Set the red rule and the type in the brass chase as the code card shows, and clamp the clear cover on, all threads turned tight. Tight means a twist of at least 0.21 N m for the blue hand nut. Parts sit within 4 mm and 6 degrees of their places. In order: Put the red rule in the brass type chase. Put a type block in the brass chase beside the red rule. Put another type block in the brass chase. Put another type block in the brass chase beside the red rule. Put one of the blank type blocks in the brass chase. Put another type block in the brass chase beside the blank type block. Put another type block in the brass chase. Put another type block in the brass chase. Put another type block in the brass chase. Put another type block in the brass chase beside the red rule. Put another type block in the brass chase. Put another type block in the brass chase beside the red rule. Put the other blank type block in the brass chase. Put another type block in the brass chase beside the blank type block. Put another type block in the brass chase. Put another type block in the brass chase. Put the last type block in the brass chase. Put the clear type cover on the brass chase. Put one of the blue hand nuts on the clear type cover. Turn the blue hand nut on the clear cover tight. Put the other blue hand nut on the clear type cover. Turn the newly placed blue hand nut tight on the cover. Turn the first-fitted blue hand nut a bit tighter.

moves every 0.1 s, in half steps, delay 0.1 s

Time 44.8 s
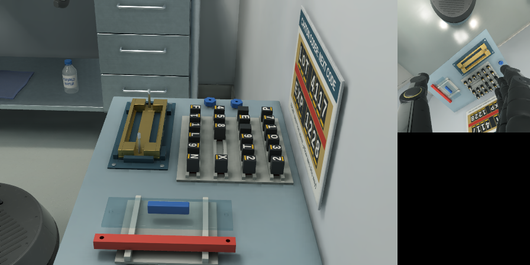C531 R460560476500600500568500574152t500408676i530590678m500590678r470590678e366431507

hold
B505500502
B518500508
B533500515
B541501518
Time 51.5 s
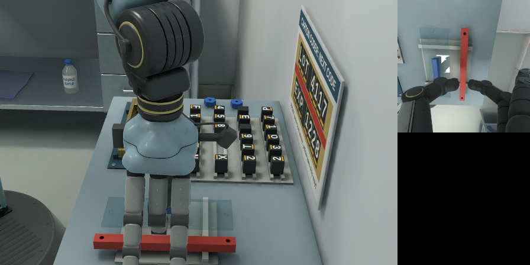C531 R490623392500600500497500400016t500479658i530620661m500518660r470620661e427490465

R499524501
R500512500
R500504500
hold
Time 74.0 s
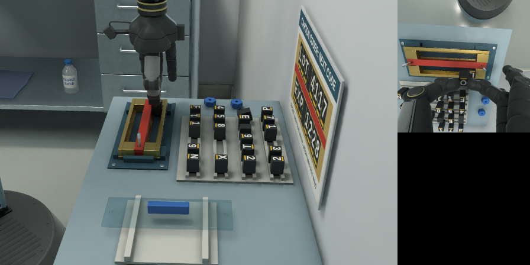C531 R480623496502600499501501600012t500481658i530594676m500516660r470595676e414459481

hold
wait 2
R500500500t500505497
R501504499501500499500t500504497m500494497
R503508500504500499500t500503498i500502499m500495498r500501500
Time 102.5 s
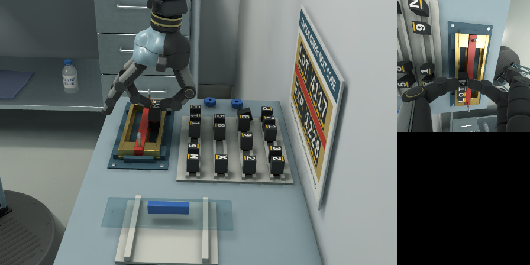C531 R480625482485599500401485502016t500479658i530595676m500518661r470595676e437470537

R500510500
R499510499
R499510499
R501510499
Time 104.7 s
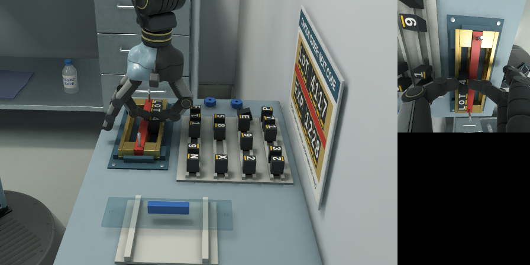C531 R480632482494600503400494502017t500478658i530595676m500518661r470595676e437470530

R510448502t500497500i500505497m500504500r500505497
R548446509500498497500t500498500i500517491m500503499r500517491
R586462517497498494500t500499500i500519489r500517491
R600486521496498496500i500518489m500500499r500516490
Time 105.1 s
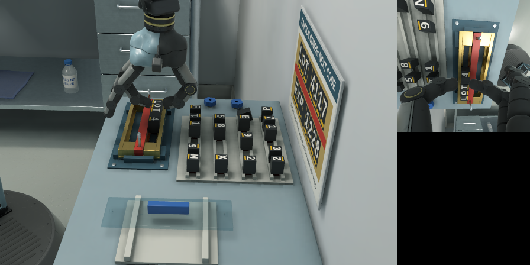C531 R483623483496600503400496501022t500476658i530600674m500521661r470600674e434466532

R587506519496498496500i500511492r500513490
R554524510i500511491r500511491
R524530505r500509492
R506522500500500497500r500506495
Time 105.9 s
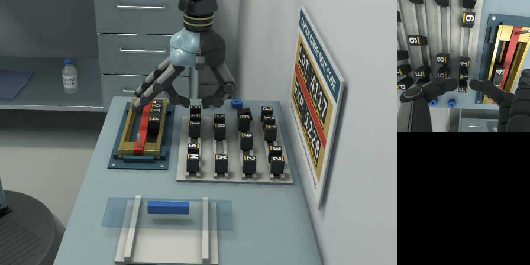C531 R502626486499600501400499500022t500476658i530624658m500522660r470625657e440474536

R499512499500498500500
R500522497500494500500
R500526497
R500522500
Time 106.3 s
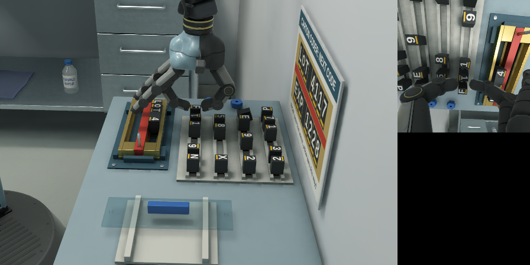C531 R502629486499600500400499498022t500476658i530625657m500522660r470625657e441475536

R499514501
R500508500
hold
hold
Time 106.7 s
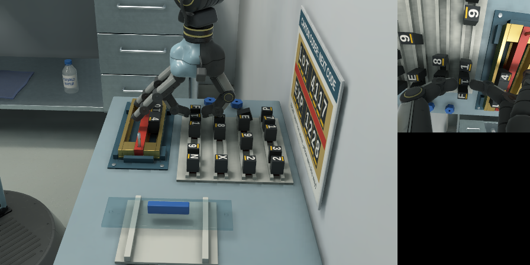C531 R502632486499600501400499497022t500476658i530625657m500522660r470625657e442478535

hold
R499502499t500504500m500497500
Rt500505500m500495500
R500502500
Rt500504500m500499500
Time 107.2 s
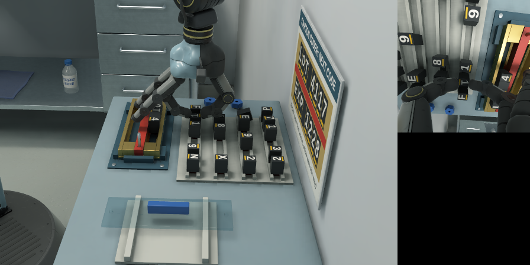C531 R502632486499600501400499497017t500479658i530625657m500519660r470625657e442478535

Rt500500499m500498499r500499501
R500498500t500501498i500496504m500495497r500495504
R500480500i500493506r500493506
R499456499500496500500t500502499i500493506m500494498r500493506
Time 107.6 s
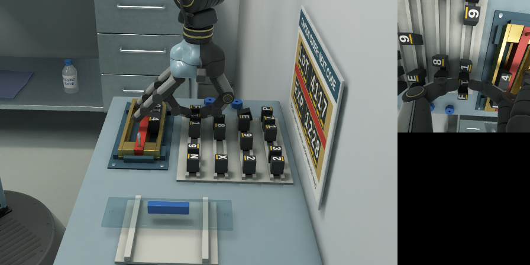C531 R502632486499600501400499497017t500479658i530624658m500519660r470622659e442478535

R493430498500478500500t500503498i500493506m500494498r500492506
R487420495501456499500t500504498i500492506m500494498r500492506
R482446493500432497500t500505498i500492506m500493497r500492506
R476480490500416497500m500492497r500492505
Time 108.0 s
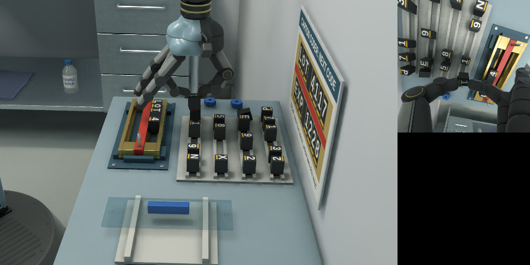C531 R500618486500600501403500475016t500478658i530614666m500518660r470613666e436468534

R475500491499406499500i500493504r500492505
R476500490499404499500i500494504r500492505
R473498490500402497500i500494504m500492496r500492505
R473500490499400496500i500494503r500493504
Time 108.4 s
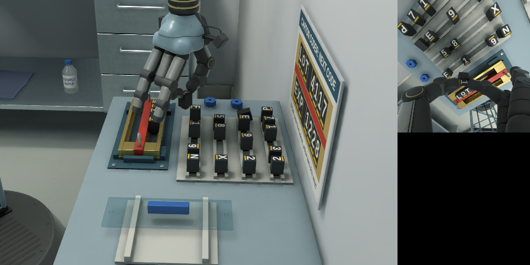C531 R495617484502600500441501419016t500478658i530607671m500518660r470604672e430461524

R472500488497398497500t500506497i500497502r500496502
R472500491496398496500
R472500491496398496500i500497501r500498500
R472500488494398497500i500499500r500498501
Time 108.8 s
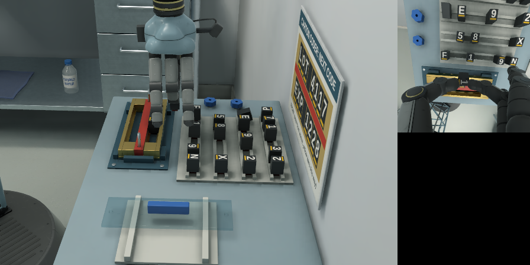C531 R490617482505600500512499401016t500479658i530603673m500518660r470599675e424456511

R472498488494398497500
R473498490494398497500i500497501r500497501
R473500490494400497500
R473502490492402497500
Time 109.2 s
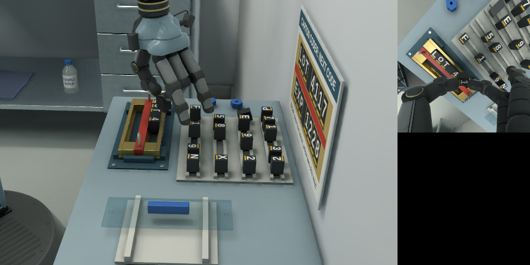C531 R484617479508600500576494436016t500479658i530600674m500518660r470596676e416453498

R478504491492412497500i500496502
R479508492493426498500
R486518494496450498500
R493528498499474499500
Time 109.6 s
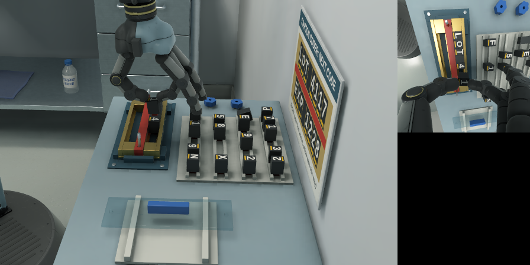C531 R479618477510599500599490491016t500479658i530596676m500518660r470594676e411453488

R497524500500490500500
hold
R500500500
hold
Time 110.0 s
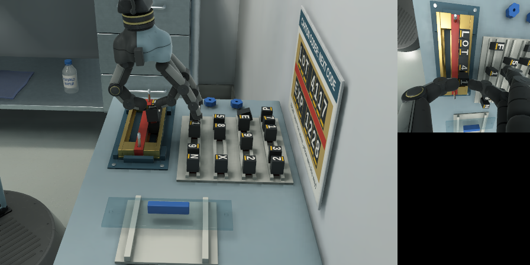C531 R479622477510599500599490499016t500479658i530595676m500518660r470594676e412455485

hold
R499504499
R500508497500502500500
R500510497
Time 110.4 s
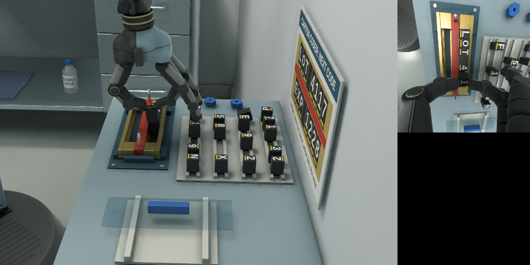C531 R479623477510599500599490498016t500479658i530595676m500518660r470594676e412455485

R500510497499502501500
R499512496500502503500
R500512497
R500512497
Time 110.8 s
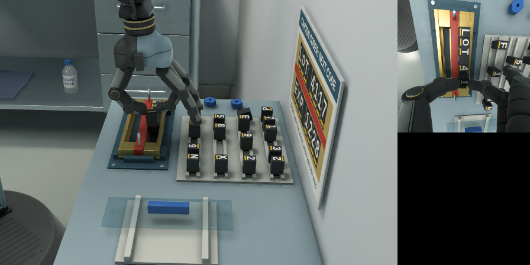C531 R479625477509600500600491497016t500479658i530595676m500518660r470594676e414457485

R499510499
R499510501
R499510499
R499508499
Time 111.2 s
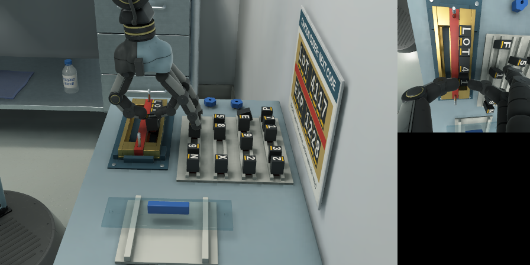C531 R479628476509600500600491497016t500479658i530595676m500518660r470594676e415459485

R497504500
R499504501500500503500
R501508501500500508500
R503510500501500513500
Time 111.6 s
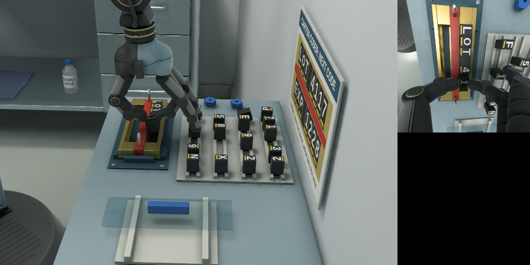C531 R479629476508600500600492497016t500479658i530595676m500518660r470594676e416459485

R504510499503500511500
R504510499504500510500
R501510501504500507500
R501510504503500503500
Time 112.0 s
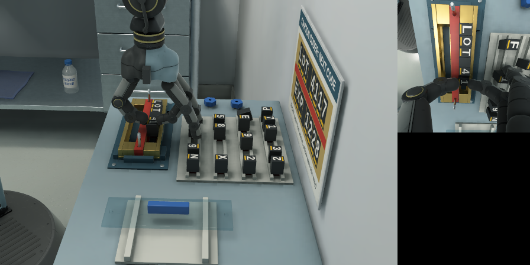C531 R479631476500600502600501497016t500479658i530595676m500518660r470594676e419463484

R500506506503500500500
hold
hold
R500500500t500503498m500495498
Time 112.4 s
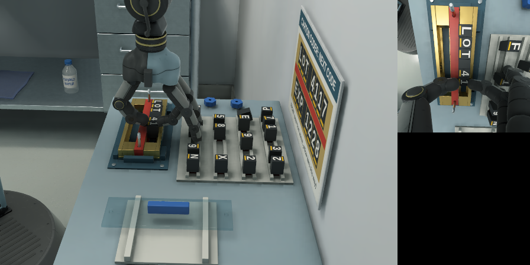C531 R479632477499600504600501497016t500479658i530595676m500518660r470594676e420465482

R500498500t500501500m500499500
R500496500t500499500m500501500
R500490500
R501468501
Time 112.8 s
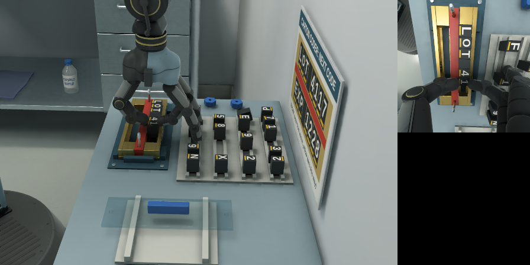C531 R479632477499600504600501497017t500479658i530595676m500518661r470594676e420465482

R511448500500492500500i500511494r500511494
R548446498499464496500i500517491r500520489
R589460498499434493500i500519489r500520489
R619480497497414491500t500501500i500516489r500515490
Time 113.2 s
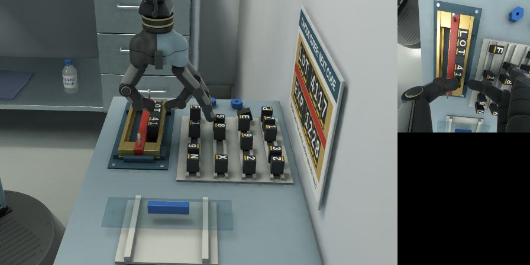C531 R486622477501600503599499514018t500478658i530607670m500519660r470607670e416461482

R627494494495406491500i500512491r500512491
R629500496493404490500i500510492r500509492
R630502497493404490500i500507494r500507494
R627502497492406489500
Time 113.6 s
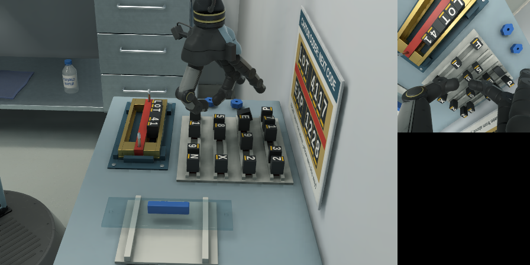C531 R513620476505600502567496574017t500479658i530622659m500519660r470622659e422473475

R622502497490410490500
R606508498489420491500i500503497
R588518499490434493500
R555528500494460494500
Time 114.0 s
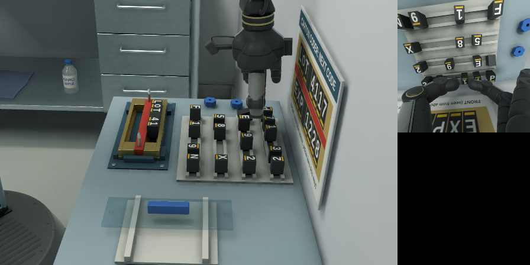C531 R537621475510600500511499599017t500479658i530622660m500519660r470624657e431490471

R524534499499484496500
R506524500
hold
R499500501499500499500
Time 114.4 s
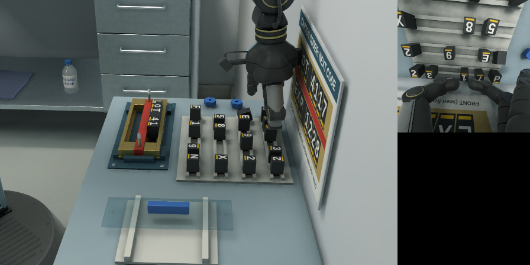C531 R542627475511599500499500600017t500479658i530622659m500519660r470624657e435500470

hold
hold
R500508500500498500500
R500516500
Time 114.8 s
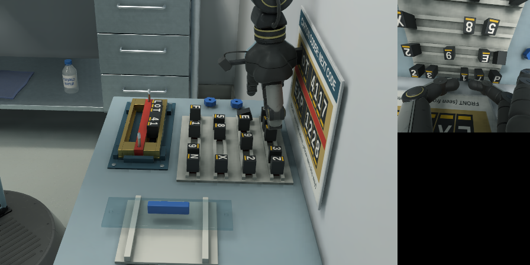C531 R542627475512599500498501600017t500479658i530622659m500519660r470624657e435499471

R499520501501498499500
R499518501
R500512500
R500508500
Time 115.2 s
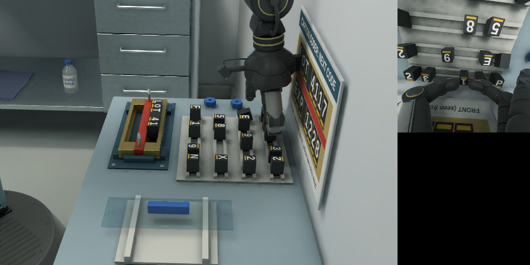C531 R542631475512599500497500600017t500479658i530622659m500519660r470624657e435501470

R500504500
hold
hold
hold
R500502500t500503500i500503497m500497500
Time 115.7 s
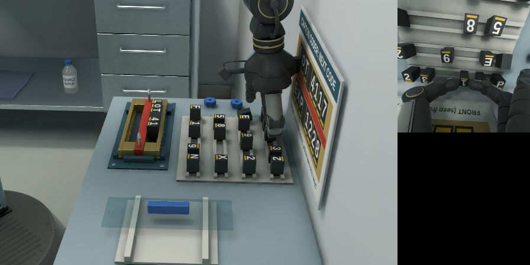C531 R542631475512599500497500600017t500479658i530622659m500519660r470624657e436502470

Rt500505500m500495500
R500504500m500495500
Rt500500499i500503497m500500501
Rt500501498i500502498m500497498r500499501
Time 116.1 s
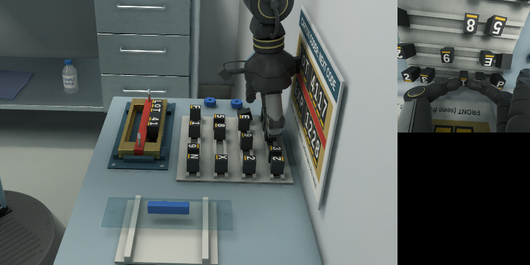C531 R542631475512599500497500600012t500481659i530621660m500516660r470624657e436502470

R500500500t500503497i500499501m500494497r500495504
R500482500t500505497i500495504m500493496r500493506
R496460501i500492506r500492506
R480432500499500501500i500492506r500492506e473450492
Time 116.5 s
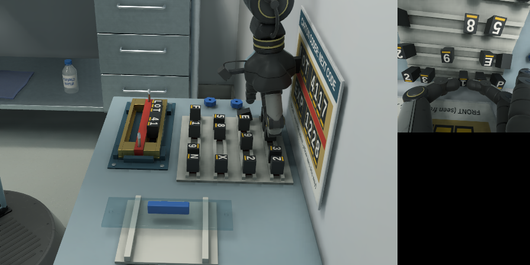C531 R542631475512599500497500600013t500480658i530619662m500516660r470620660e435502470

R458422496i500492506r500492506
R422442491500502503500i500492505r500492505
R395474492501502504500r500492505
R381494492501502507500i500497502r500492505
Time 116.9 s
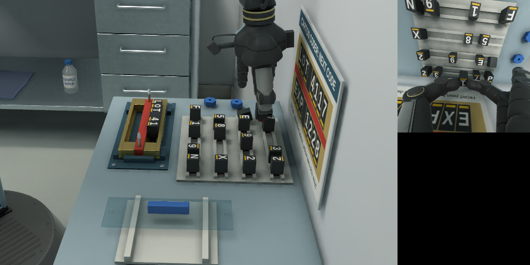C531 R533617475512599499497501600013t500480658i530610669m500516660r470611667e427488468

R380500490501504507500i500496502r500492505
R379500492501504507500i500495503r500492504
R379500492i500497502r500491504
R383500490500502506500i500497502r500493503
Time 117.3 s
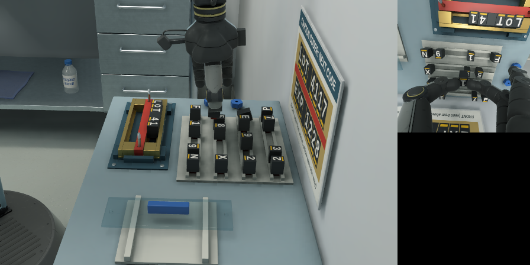C531 R508617473508600499500501600013t500480658i530603673m500516660r470602673e415473465

R388502491501502507500
R405510494501502507500i500500499
R425520494
R456528498500502503500i500500499r500499501
